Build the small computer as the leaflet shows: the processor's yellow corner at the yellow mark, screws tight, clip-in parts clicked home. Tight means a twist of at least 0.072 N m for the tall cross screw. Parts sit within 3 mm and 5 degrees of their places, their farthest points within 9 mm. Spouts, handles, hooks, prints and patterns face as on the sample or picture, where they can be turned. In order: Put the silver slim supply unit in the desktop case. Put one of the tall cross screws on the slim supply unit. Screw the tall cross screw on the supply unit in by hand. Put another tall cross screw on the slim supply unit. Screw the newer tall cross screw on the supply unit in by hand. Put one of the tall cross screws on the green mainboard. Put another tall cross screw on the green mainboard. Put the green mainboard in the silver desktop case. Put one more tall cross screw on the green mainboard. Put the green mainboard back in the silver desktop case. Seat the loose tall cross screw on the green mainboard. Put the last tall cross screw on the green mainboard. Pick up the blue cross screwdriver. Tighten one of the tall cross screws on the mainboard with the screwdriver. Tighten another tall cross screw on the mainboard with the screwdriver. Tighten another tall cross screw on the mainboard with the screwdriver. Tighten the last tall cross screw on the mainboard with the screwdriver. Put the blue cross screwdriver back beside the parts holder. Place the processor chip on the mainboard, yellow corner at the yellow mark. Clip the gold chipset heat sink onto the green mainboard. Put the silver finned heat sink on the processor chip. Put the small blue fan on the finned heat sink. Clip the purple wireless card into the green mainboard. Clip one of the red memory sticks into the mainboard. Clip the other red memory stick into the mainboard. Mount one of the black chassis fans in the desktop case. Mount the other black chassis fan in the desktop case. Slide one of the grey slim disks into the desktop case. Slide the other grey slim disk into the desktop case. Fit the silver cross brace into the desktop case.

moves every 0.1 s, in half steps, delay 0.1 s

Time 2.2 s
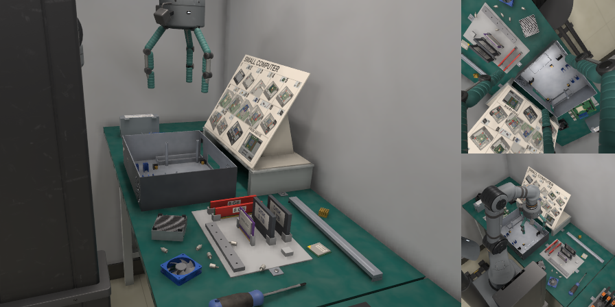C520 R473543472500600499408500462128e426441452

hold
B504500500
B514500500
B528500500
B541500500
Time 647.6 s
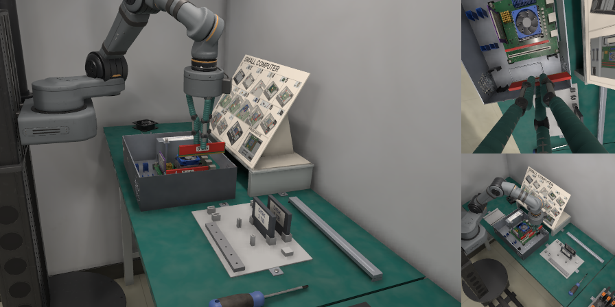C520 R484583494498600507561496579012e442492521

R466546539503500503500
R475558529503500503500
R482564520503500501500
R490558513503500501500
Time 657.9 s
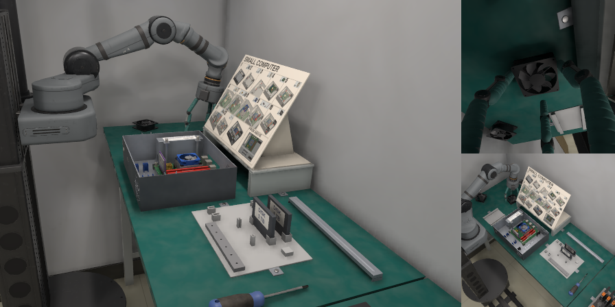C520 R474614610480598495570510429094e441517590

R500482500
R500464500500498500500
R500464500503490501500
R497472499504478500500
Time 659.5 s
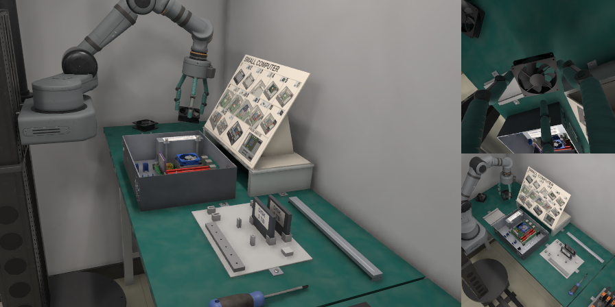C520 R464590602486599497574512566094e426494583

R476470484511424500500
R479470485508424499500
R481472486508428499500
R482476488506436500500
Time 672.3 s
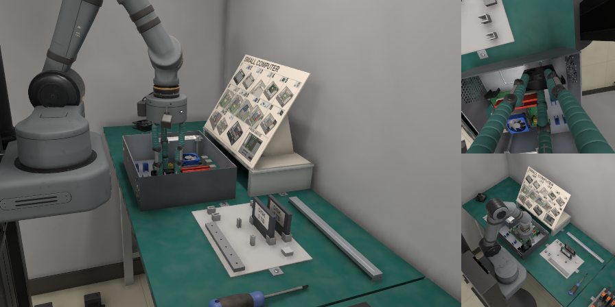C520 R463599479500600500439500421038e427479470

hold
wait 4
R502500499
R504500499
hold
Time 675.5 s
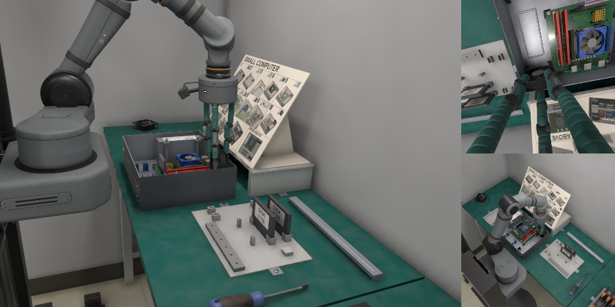C520 R495589492502600501421502561037e444485476

hold
hold
R503502501502500499500
R505506502
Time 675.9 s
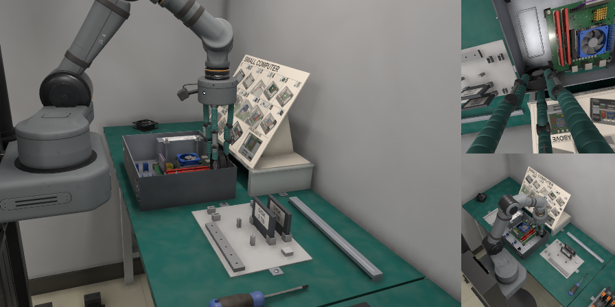C520 R495589492503600501421502561037e444485477

R504516500502500499500
R503524501
R500528500
R500528500
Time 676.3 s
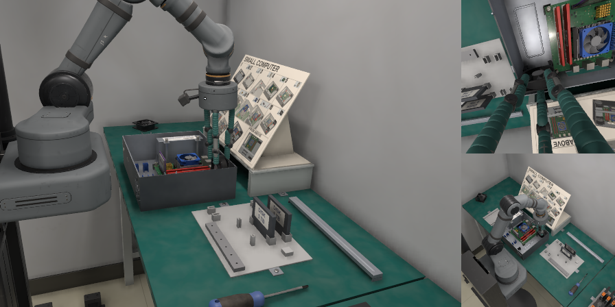C520 R495593492503600502421502561037e446486477

R500526500
R500524500
R500518500
R500512500
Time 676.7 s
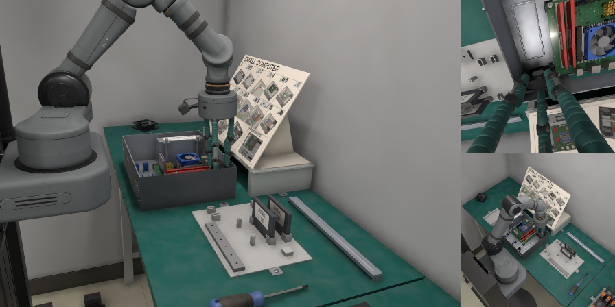C520 R495598492504600502421502561037e448488477

hold
hold
R500500500
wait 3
R500502500500500500510
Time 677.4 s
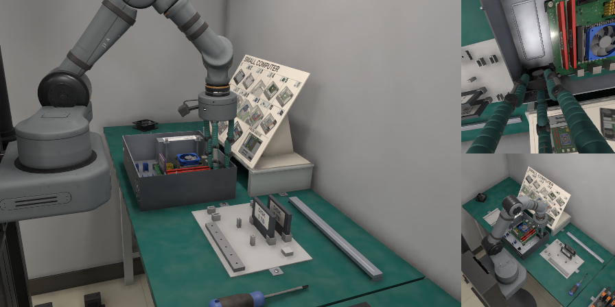C520 R495599492504600502421502561037e449489478

R500502500500500500506
R499504498
hold
R500502500
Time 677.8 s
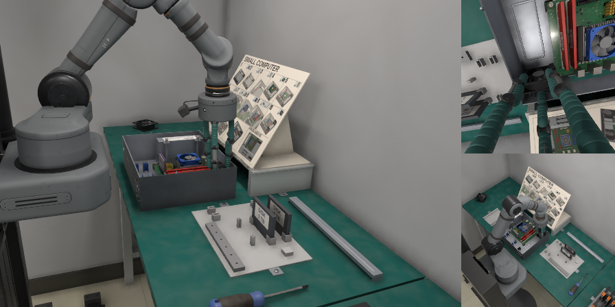C520 R495599492503600502421502561043e449489477

hold
R498500501
hold
hold
R499486498
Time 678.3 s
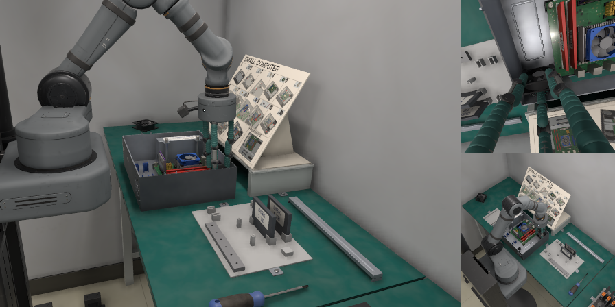C520 R495599492504600502421502561043e449489478

R500474500500500500464
R506478504
R511492506
hold
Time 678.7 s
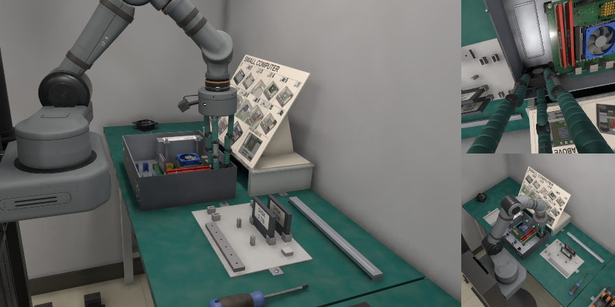C520 R496595492504600502421502561032e447488477

R503500501
hold
hold
hold
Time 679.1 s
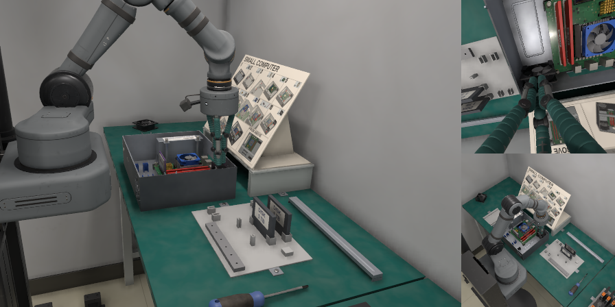C520 R496595493504600502421502561005e448488477

R500502500
R500506500
R500510500
R500510500
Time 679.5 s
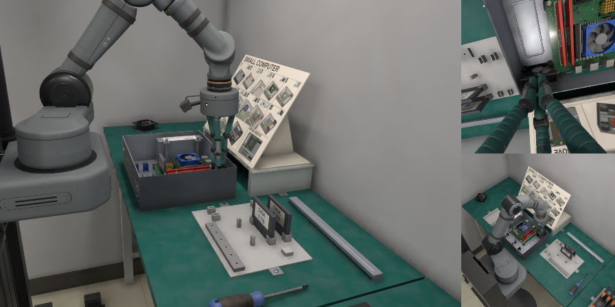C520 R496596493504600502421502561005e448488478

R500510500
R500512500
R500516500
R500520500
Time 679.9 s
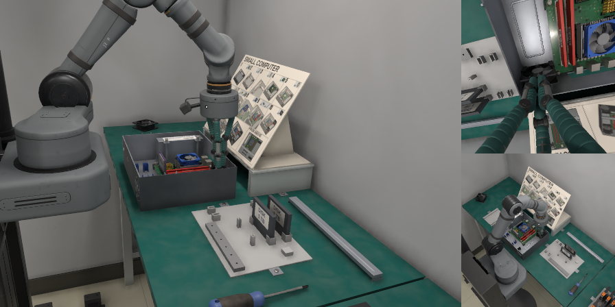C520 R496597492504600502421502561003e449489478

R500522500
R500528500
R500532500
hold
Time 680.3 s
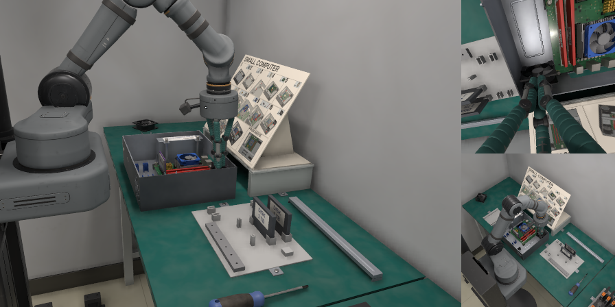C520 R496598493504600502421502561003e449489478

R503504503
R503502501
hold
R497504499
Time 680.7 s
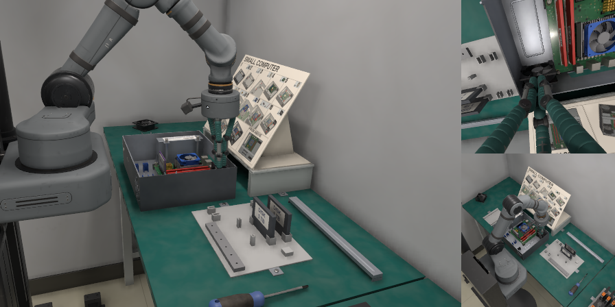C520 R497597493503600501421502561003e449489478

hold
R498504501500500500500
R498502501500500500508
R497492499
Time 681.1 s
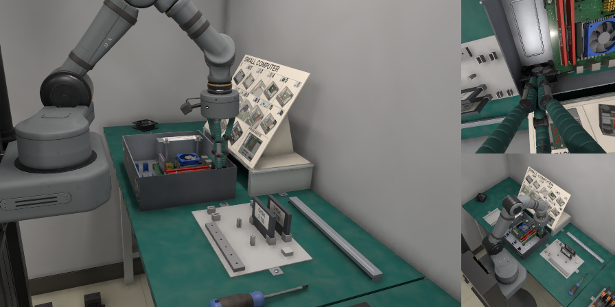C520 R497597493504600502421502561003e449489478

R496480500500498500540
R494468507502496499540
R488464518502496499540
R475466540502492499540
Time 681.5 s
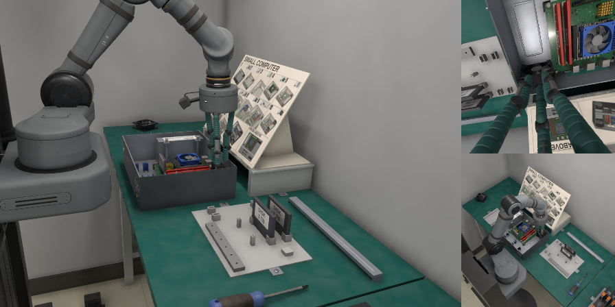C520 R496593494504600503420502560028e447487477

R463472562501488497540
R449476581503486497540
R440478593503486497540
R436478599504484499540
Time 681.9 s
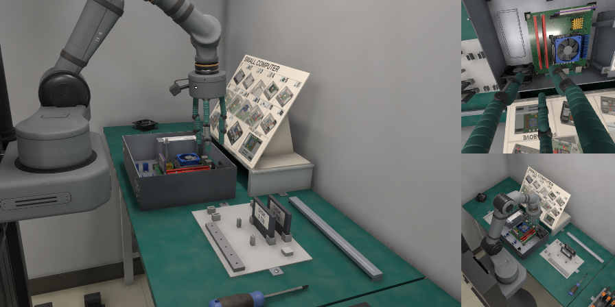C520 R487587508506600504415503553064e439484480

R437478601506484498537
R442480592505484496500
R449484577503486497500
R463488558504490499500
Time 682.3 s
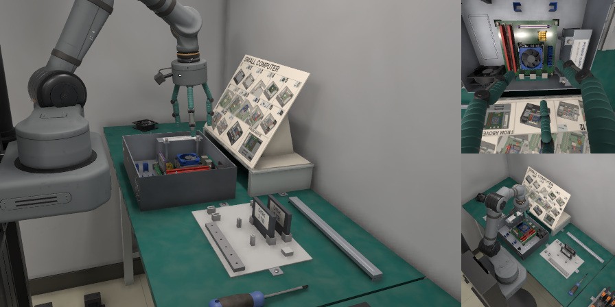C520 R474582527508599507410504542100e429483486

R475492540504494499500
R487496520
R496498506
hold
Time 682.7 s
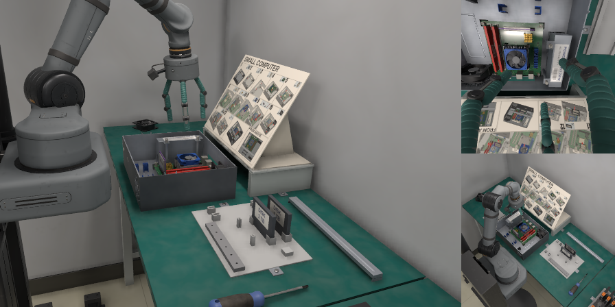C520 R469581535509599509408505539105e426484489

hold
hold
B500506500
B500516500
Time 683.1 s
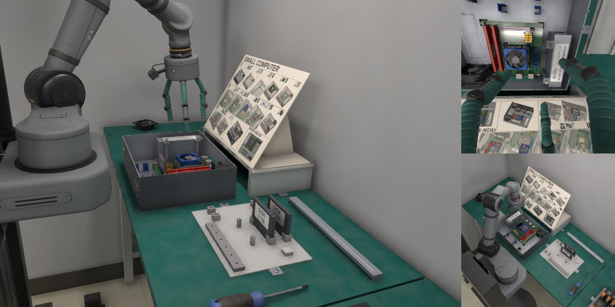C520 R469581535509599509408504539105e426484489

B500529500
B500541501
B500551501
R499502503 B500558500
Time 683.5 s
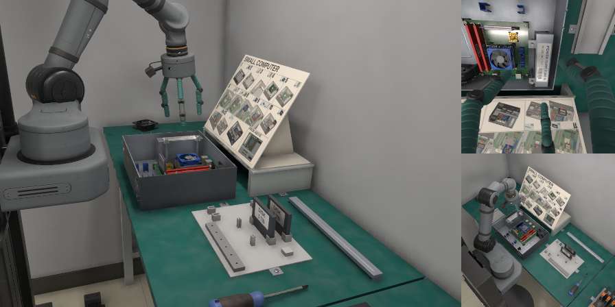C520 R464580547509599510408504539105e422484499

B500563500
B500565501
B500565501
B500562500
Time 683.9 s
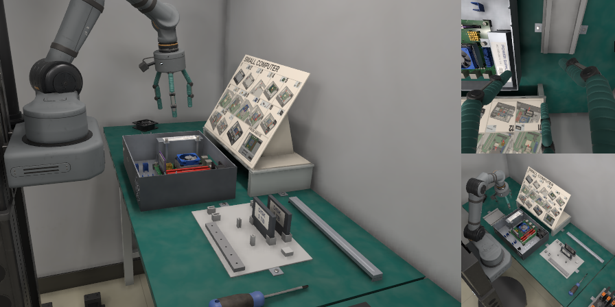C520 R453581573509599509408504539105e412484524

B500557500
B500549501
B500539501
B500528500
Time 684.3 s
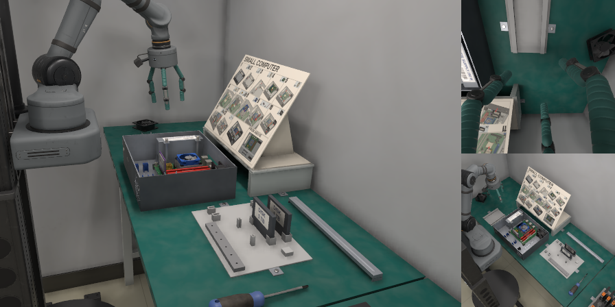C520 R444581595509599509408505539105e402484547

B500515500
hold
hold
R489498515502496499500 B500500500
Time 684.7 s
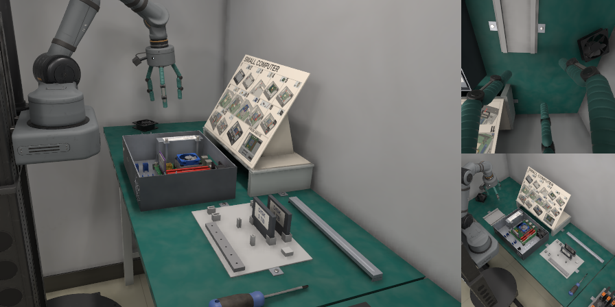C520 R442581600509599509408505539105e399484554

R473500541501492497500
R456502572501488497500
R443500590503486497500
R435498602504482494500
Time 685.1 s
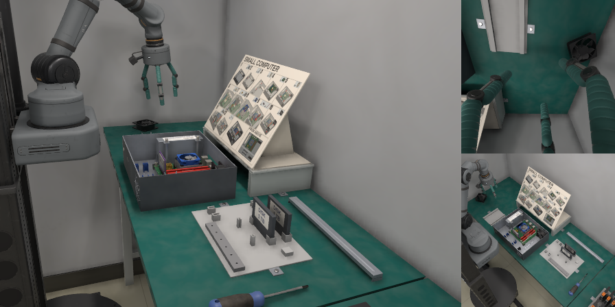C520 R436581610510599510406506533105e397485557

R430498610504480494500
R433500607504482494500
R441500595505484496500
R457500569506488498500
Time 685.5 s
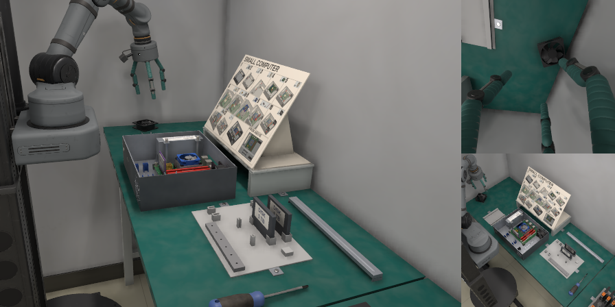C520 R421580632512598514403509520105e392490569

R471498546504492499500
R488500524504494499500
R497500508
hold
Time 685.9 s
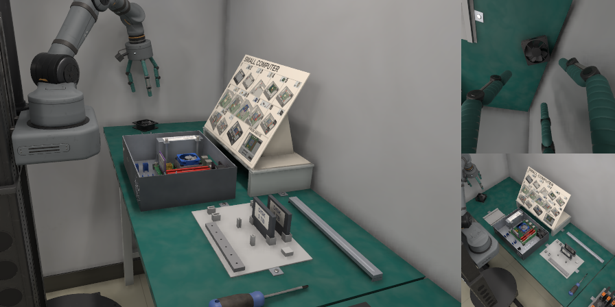C520 R416580641513598516402511515105e390493575

hold
R500516504e496512506
R499534507
R499546503
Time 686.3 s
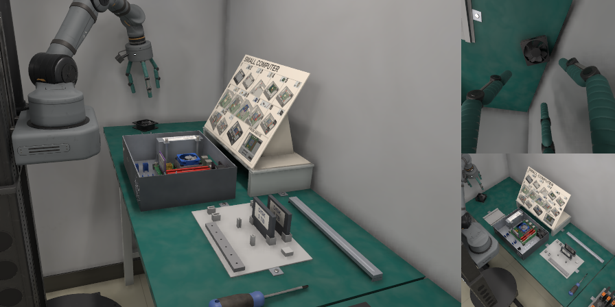C520 R416583641513598517402510515105e389494575

R500550500
R500552500500500500500
R500552500
R502552499
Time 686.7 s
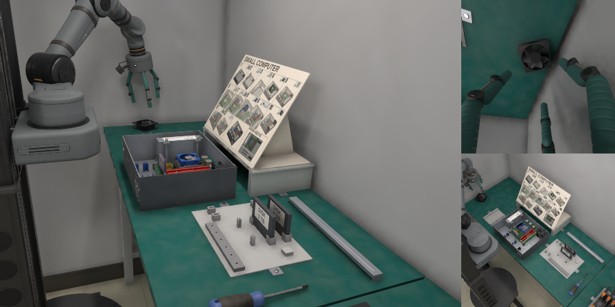C520 R415593642513598516402510515105e389498578

R502552499
R500552500
R498550501
R499550498
